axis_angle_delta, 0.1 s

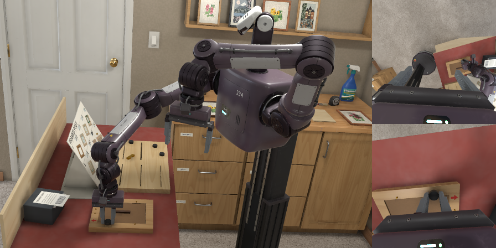R 566 -91 39, 0 0 -100, 90 -43 0, 25. L 424 183 469, 0 0 -100, 70 -71 0, 110. Base. Camera 985 1108 1020, -47 -78 -41, -88 47 9

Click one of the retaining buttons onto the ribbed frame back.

right position: -0.1 -0.1 0.0; gripper: 0.0
left position: 0.0 0.0 0.0
base: 0.0 0.0 0.0
